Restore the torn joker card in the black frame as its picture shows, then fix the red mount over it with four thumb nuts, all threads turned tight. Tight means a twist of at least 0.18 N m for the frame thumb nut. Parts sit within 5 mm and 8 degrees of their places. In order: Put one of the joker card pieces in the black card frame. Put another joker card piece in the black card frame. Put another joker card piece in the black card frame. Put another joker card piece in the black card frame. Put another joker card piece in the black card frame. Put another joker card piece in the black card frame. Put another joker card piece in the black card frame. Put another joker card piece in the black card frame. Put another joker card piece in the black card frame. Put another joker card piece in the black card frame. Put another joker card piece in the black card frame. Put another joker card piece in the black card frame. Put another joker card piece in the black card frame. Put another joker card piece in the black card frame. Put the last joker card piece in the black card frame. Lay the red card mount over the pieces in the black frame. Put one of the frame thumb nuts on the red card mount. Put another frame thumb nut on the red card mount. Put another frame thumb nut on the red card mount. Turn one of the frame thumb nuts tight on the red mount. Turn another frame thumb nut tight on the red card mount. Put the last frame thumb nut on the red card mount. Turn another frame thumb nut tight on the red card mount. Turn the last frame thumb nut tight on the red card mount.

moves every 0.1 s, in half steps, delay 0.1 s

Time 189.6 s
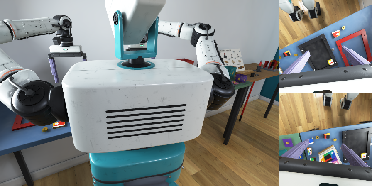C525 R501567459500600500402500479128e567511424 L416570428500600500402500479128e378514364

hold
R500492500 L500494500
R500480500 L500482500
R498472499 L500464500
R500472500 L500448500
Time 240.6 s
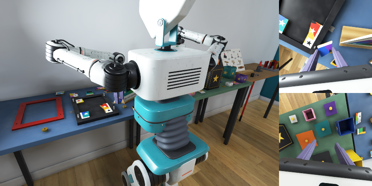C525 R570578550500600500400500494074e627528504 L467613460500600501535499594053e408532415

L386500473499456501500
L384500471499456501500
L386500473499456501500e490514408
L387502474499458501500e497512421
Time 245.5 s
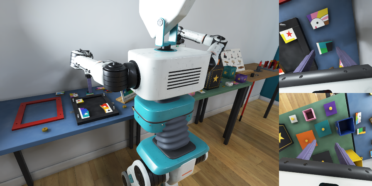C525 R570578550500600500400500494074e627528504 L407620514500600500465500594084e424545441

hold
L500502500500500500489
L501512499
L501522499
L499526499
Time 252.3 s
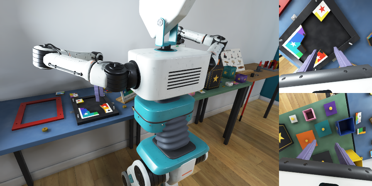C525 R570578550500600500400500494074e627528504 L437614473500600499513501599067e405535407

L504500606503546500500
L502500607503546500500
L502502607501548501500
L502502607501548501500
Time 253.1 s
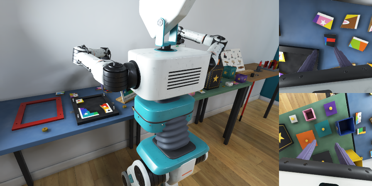C525 R570578550500600500400500494074e627528504 L439615519501600499574500567067e429541445

L499532518504508501500
L494524506
hold
hold
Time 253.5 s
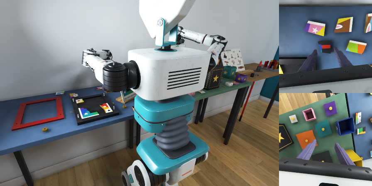C525 R570578550500600500400500494074e627528504 L440620525501600500580500560067e435545450

hold
L500512500500500500489
L501524499
L501528499
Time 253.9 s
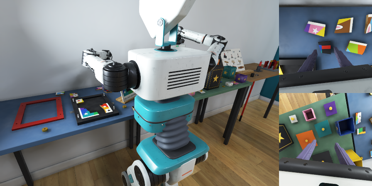C525 R570578550500600500400500494074e627528504 L439621525500600500580500560067e435545450

L500522500
L500512500
hold
hold
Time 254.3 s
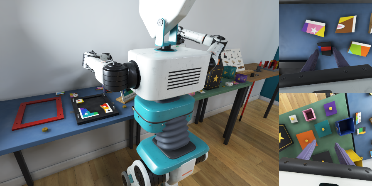C525 R570578550500600500400500494074e627528504 L440625525500600500580500560056e435548450

L500500500500498500485
hold
hold
hold
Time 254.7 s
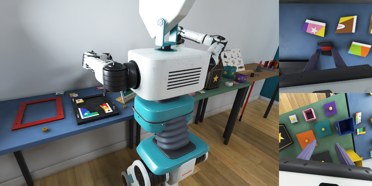C525 R570578550500600500400500494074e627528504 L440625525500600500580500561046e435548450

L500500500500500500494
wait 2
L500482500
L500464497
L497446489
L496440473
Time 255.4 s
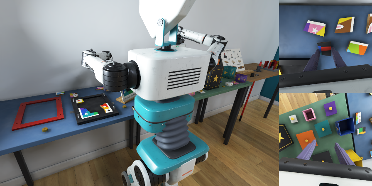C525 R570578550500600500400500494074e627528504 L440620524500600500580500561046e435546450

L492456441500502500500
L486482407
L482498388499502499500e417478408
L484502381497502497500
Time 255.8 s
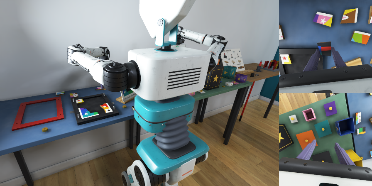C525 R570578550500600500400500494074e627528504 L437613509499600502580500560046e422539438

L484502378496502499500
L482502380496502499500
L482500380
L482502380497502500500
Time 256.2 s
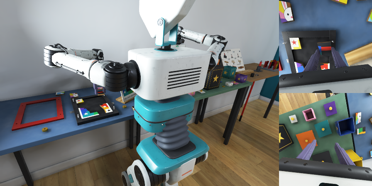C525 R570578550500600500400500494074e627528504 L433613484500600501581500558046e408536416

L482502380
L482504383497502500500
L485512400497502497500
L489522424
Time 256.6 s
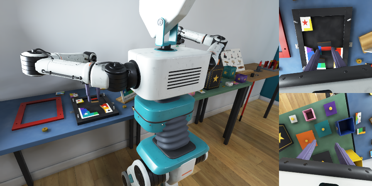C525 R570578550500600500400500494074e627528504 L430613458500600501582500557046e401538391

L493532456
L497536483e500504489
L499524496
hold
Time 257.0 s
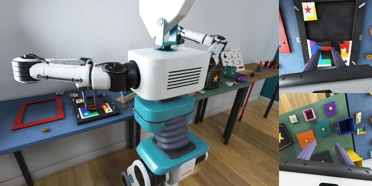C525 R570578550500600500400500494074e627528504 L428620450501600500582500557046e401541381

L500500500
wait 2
L500504500
L500506500
L499508499
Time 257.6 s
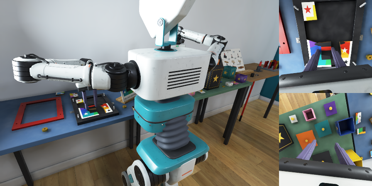C525 R570578550500600500400500494074e627528504 L428620450501600500582500557046e401541381

L497508497500502500500
L499508496
L499506496
hold
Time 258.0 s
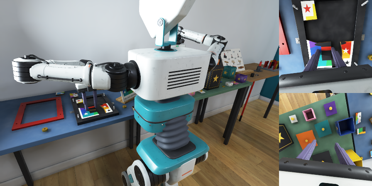C525 R570578550500600500400500494074e627528504 L428622450501600500583500556046e401542381

hold
L500500500
hold
L500500500500500500510
L500500500500500500508
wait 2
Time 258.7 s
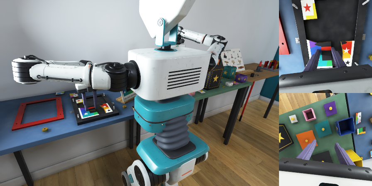C525 R570578550500600500400500494074e627528504 L428622449501600500583500556047e401542380

hold
hold
L500486500
L506468500
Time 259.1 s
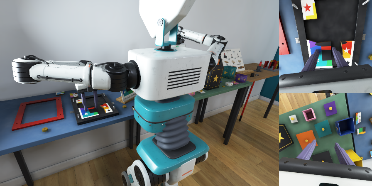C525 R570578550500600500400500494074e627528504 L428622449501600500583500556054e401542380

L525458497
L551456495
L581464490
L600474488
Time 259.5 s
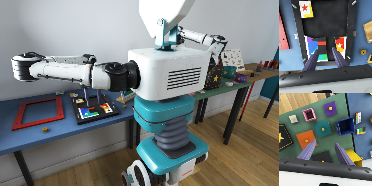C525 R570578550500600500400500494074e627528504 L436613449500600500583500556054e401540381

L605482486
L599484486e510470567
L575488490
L547492493
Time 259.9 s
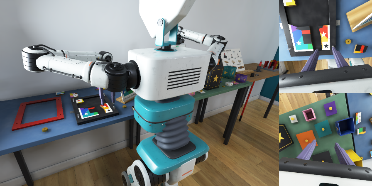C525 R570578550500600500400500494074e627528504 L457609446499600500583500556054e402535394

L523496497
hold
hold
L500500500500500500500
hold
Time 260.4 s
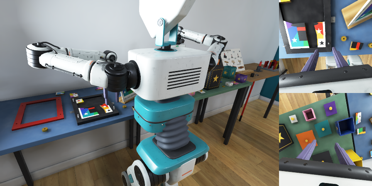C525 R570578550500600500400500494074e627528504 L462608445500600500583500556054e403532398

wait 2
B500500494
B500500483
B500500471
R503500500 L501500501 B500500460
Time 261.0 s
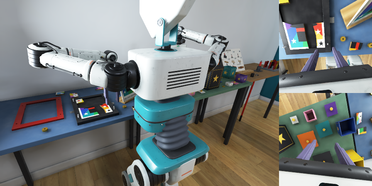C525 R573578549500600500400500496074e629528502 L462608447500600500584500554054e403532402

B500500450
R503500500 B500500441
L502500501 B500500433
B500500428
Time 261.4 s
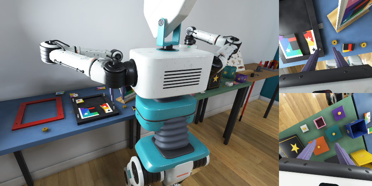C525 R595578542500600500401500511074e643528488 L470608457500600500591500542054e404532421

B500500425
R501500498 B500500424
B500500424
B500500426
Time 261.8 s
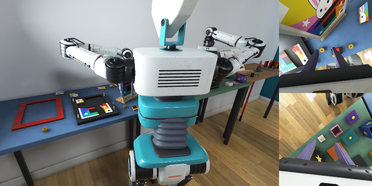C525 R625578526500600500406500533074e660528461 L484608471500600500598500520054e412532451

B500500430
B500500436
R498500502 B500500443
B500500453
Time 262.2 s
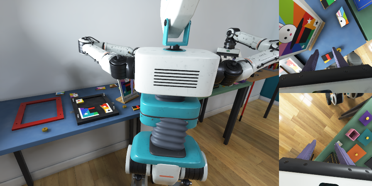C525 R649578504499600500415499552074e669528433 L500608481500600500600500499054e425532477

L498500500 B500500463
B500500475
B500500487
R498500502 L498500500
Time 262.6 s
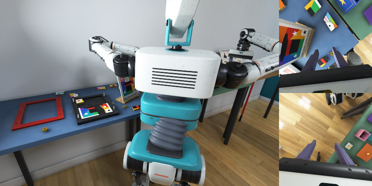C525 R660578490499600500422499562074e672528418 L509608485500600500599500487054e434532489

hold
hold
hold
hold
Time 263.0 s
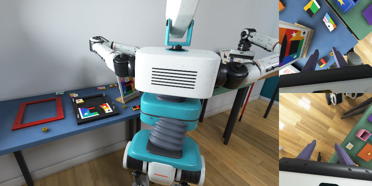C525 R660578490500600500422500562074e672528417 L509608485500600500599500486054e434532490

L501500510500512500527
L505502524500528500500
L508502542500548500500
L509502557500566500500
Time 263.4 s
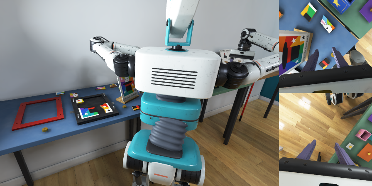C525 R660578490500600500422500563074e672528417 L510608488500600500596500472054e435533490

L511502565500576500500
L512504567500578500500e515504513
L512504569502578500500e517502513
L510502569502580498500e515504511
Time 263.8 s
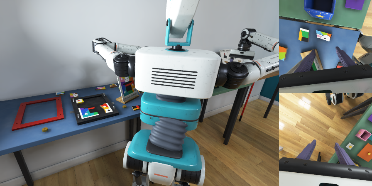C525 R660578490500600500422500563074e672528417 L512609502500600499566499425081e437535492

L510502569502580498500
L512502569502580500500
L512504567502580500500
L512504567500580500500
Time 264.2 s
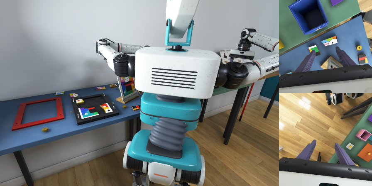C525 R660578490500600500422500563074e672528417 L515609517500600500512500401081e442536496

L510502569500578500500
L512502569502578500500e531502516
L512504567502580498500e535498516
L510504567502580500500e535506516
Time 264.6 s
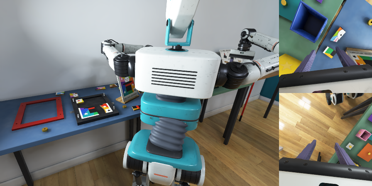C525 R660578490500600500422500563074e672528417 L517610532500600499454499411081e449538499

L508502569502580500500e533510514
L500502566502576500500
L469504554502560500500
L432506540502542500500
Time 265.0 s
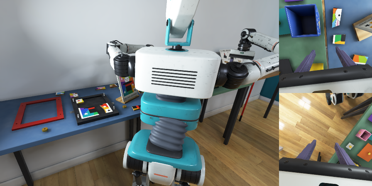C525 R660578490500600500422500563074e672528417 L518611546500600499413499450081e457539503

L398506527502522498500
L383504516
L375504509500502500500
L375506509
